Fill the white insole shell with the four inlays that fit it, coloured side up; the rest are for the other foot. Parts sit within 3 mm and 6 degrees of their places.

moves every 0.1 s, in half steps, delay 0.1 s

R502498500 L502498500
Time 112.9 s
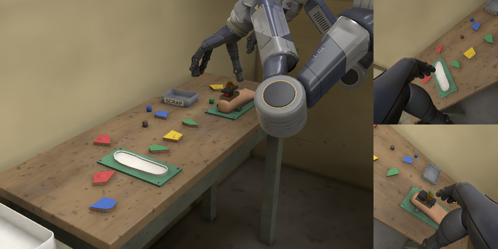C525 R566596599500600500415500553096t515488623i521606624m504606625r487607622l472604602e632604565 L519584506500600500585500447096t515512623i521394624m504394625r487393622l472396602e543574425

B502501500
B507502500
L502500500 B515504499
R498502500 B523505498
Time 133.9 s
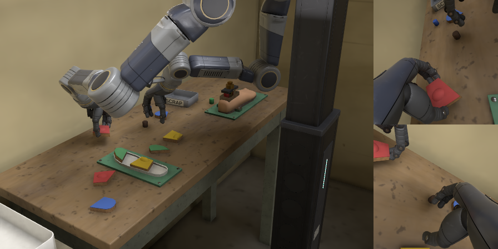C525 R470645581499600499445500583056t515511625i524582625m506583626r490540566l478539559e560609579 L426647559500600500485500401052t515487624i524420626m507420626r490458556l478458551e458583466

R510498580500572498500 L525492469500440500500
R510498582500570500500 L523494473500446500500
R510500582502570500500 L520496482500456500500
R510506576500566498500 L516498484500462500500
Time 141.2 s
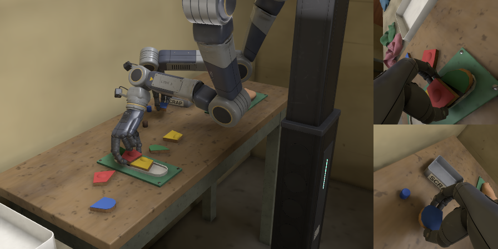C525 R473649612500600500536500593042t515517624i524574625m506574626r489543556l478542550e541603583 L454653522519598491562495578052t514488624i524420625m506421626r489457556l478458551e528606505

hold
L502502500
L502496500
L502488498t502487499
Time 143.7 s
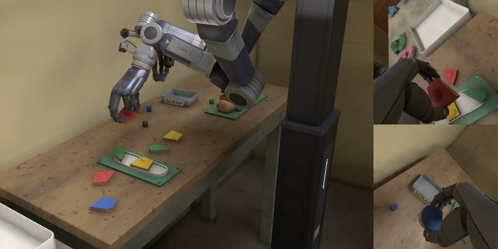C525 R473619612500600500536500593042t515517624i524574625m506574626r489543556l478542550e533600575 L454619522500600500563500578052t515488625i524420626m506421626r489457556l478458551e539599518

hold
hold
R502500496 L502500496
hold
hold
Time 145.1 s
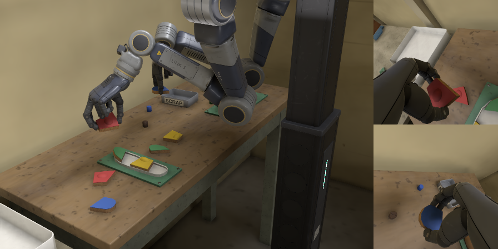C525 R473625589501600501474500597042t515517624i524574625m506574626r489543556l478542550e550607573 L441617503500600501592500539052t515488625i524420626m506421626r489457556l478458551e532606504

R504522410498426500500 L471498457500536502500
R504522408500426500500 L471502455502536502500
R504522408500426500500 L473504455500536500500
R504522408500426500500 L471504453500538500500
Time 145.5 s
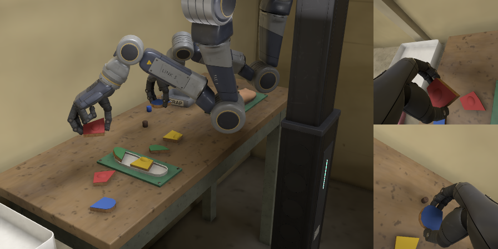C525 R474630570501600501427500568042t515517624i524574625m506574626r489543556l478542550e562610574 L434617494500600500599500513052t515488625i524420626m506421626r489457556l478458551e524609498

R504522410500426500500 L463508445500544500500t500487498i499505499m501506498
R504522410500426500500 L457510439500550500500e442504425
R502522410500424500500 L463508445502546502500
R502522410500424500500 L473506463502534502500
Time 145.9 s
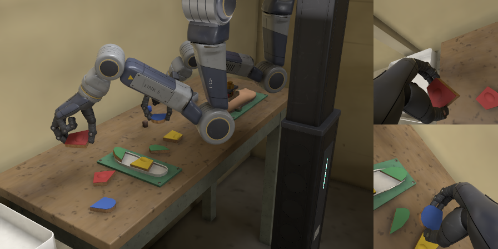C525 R474635550501600502402500518042t515517624i524574625m506574626r489543556l478542550e567610575 L426619481501600499598499481052t514487624i524420625m507421625r489457556l478458551e514610484

R504522410498426500500 L490502480500516500500
R506522412498426500500 L500498496
R504522412500426500500 L504498502500500502500
R502522414500426500500
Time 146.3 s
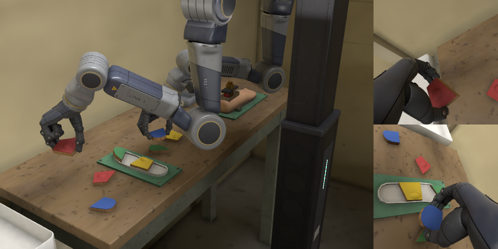C525 R475641527500600502410501455042t515517624i524574625m506574626r489543556l478542550e562610574 L422619476500600500594500466052t514487624i524420625m507421625r489457556l478458551e509610478

R502522418500432500500
R502522428500440500500
R503528446500454500500
R501530466498470500500
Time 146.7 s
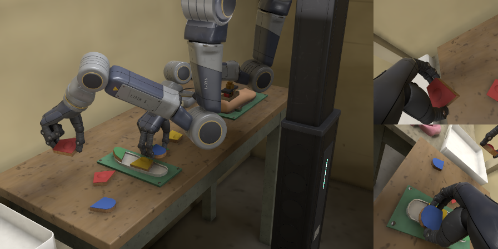C525 R475645512499600503438502421042t515517624i524574625m506574626r489543556l478542550e554608573 L422620476500600500594500466052t514487624i524420625m507421625r489457556l478458551e509610478

R504520484498484500500
hold
hold
hold
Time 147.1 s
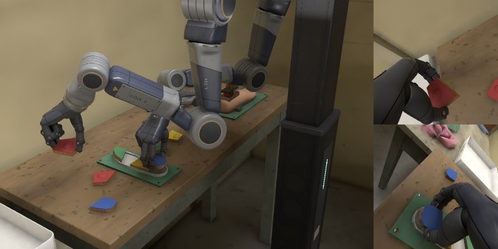C525 R475650507498600502451501413042t515517624i524574625m506574626r489543556l478542550e550607572 L422620476500600500594500466052t514487624i524420625m507421625r489457556l478458551e509610478

hold
hold
R502500502
L504496502
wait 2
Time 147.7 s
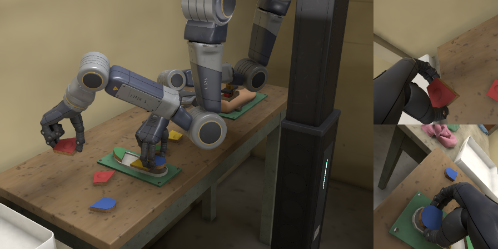C525 R475650507498600502450501413042t515517624i524574625m506574626r489543556l478542550e550607572 L422619476500600500594500466052t514487624i524420625m507421625r489457556l478458551e509610478

hold
Lt502488499m499507499
R502502500
R504508500
R504512500
R504514500
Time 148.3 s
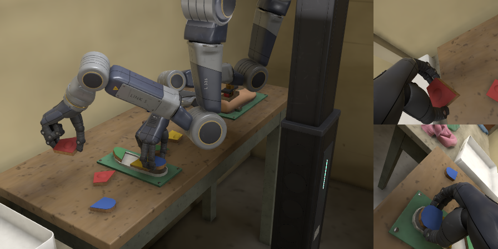C525 R475651507498600502450501413042t515517624i524574625m506574626r489543556l478542550e551607572 L422619476500600500594500466052t515487624i524420625m506421625r489457556l478458551e509610478

R502512500
R502510500 Lt500487499m500506499
R502506500
hold
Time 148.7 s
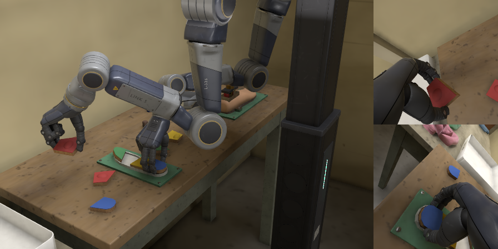C525 R475654507498600502450501413042t515516624i524574625m506574625r489543556l478542550e551607572 L422619476500600500594500466052t515487624i524420625m506421625r489457556l478458551e509610478

hold
R504504502t500506500i500497500m500497499
Rt500501500i500501500m500499500
R504504502502500498500t500499500i500502500m500502500
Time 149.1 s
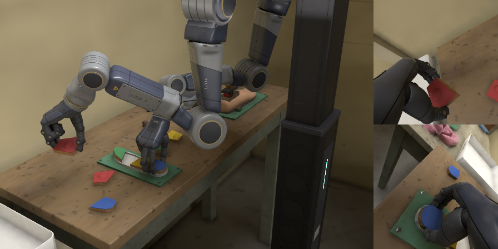C525 R475654507498600502450500413043t515516624i524573625m506574625r489543556l478542550e551607572 L423619476500600500594500466052t515487624i524420625m506421625r489457556l478458551e509610478

Rt500498500i500503500m500503501 Lt499488499i500506500
R504500502t500497500i500504500m500505501
R504496502t500494500i500507500m500509501r500499502l500499501
R504480502t500496500m500509500r500498506l501498505
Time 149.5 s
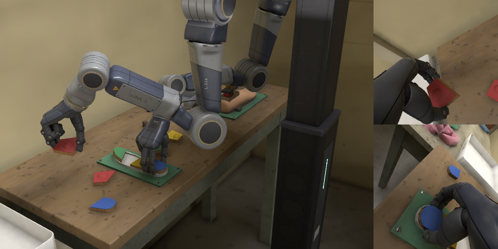C525 R475654507499600502450501413048t515513625i524576625m506575625r489543556l478542550e551607572 L423619476500600500594500466052t514487624i524420625m506421625r489457556l478458551e509610478

R506460508t500499500m500505500l500499504 L504500504500498500500
R523454531500504500500m500501500r500499503l501498504 L514508518496488500500
R541458557500508500500r500500505l501499504 L527518535492474500500
R558466579498512500500l501499504 L539528555490460498500
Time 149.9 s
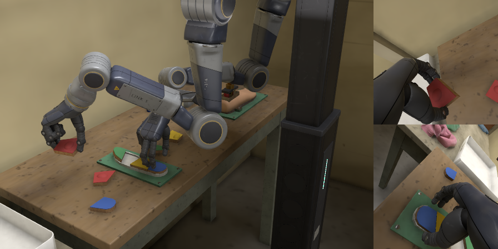C525 R477647510499600503449502414058t515510625i524582625m506584625r490540561l478540555e553608573 L423620477500600499595500469052t514488624i524420626m506421625r489457556l478458551e511610480

R566474591498514500500l500500503 L546534567488452498500
R570478596500514498500r500500502 L541530559488456498500
R570478594500514498500l500500501 L533524543488466498500e549486545
R566480593500514498500 L527524535490470498500
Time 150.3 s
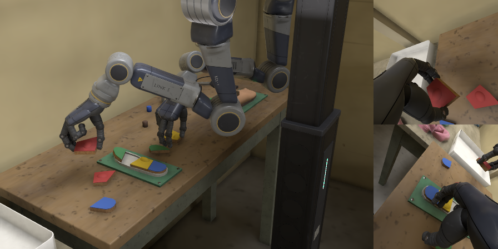C525 R490641529499600501441500419057t515511625i524582625m506583625r490541565l478539559e573610576 L432627490503600492600497501052t514488624i524420626m506421625r489457556l478458551e525609497

R566480595500514498500 L527524535492470496500
R568480594500514500500 L527522537492470496500t502487499
R568480594500514500500e576476480 L527522537492470496500
R564480589500514498500 L527522539494470496500
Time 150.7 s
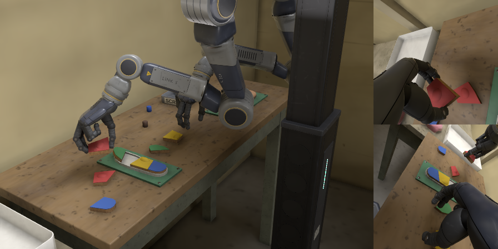C525 R504636549499600500433500426057t515511625i524582625m506583625r490540566l478539560e593607573 L437632498508599486597496523052t514487624i524420626m506421625r489457556l478458551e532606502

R556484577500512498500 L527522537494470494500
R543488559500508500500 L525522535494468494500
R531490541500506500500 L525524535494468494500e480504504
R516494522 L525524535496470494500
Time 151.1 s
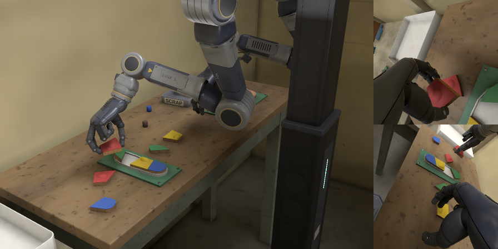C525 R517632567499600500426499433057t515511625i524582625m506583625r490540566l478539560e605602567 L444638508516597483588494548052t515487624i524420626m506421625r489457556l478458551e529607501

L527524537496470492500
L533530545494464492500
L535536551494458492500e504468592
L527536543496468492500e506466582
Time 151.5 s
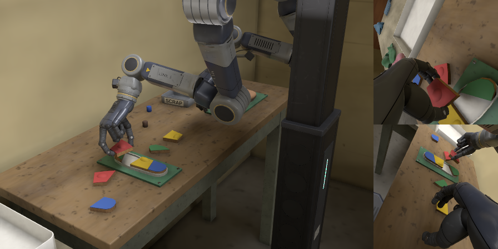C525 R518632569499600500425499434057t515511625i524582625m506583625r490540566l478539560e605602567 L449643516524596484575492566052t515487624i524420626m506421625r489457556l478458551e528605510

L517532526498482494500e503478548
L510520508500492498500
L504508500
hold
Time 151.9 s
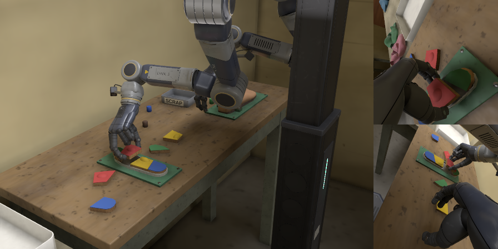C525 R518632569500600500425499433057t515511625i524582625m506583625r490540566l478539560e605602567 L454650523530594487562491578052t515487624i524420626m506421625r489457556l478458551e528600521

hold
hold
hold
hold
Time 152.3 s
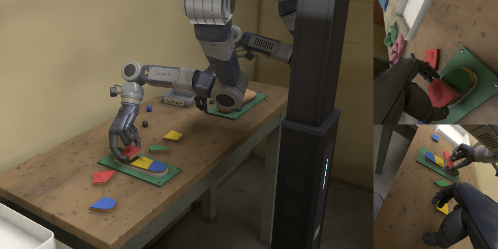C525 R518632569500600500425499433057t515511625i524582625m506583625r490540566l478539560e605602567 L453650522530594487562491578052t515487624i524420626m506421625r489457556l478458551e528600521

L500500496
hold
Lt500487498
hold
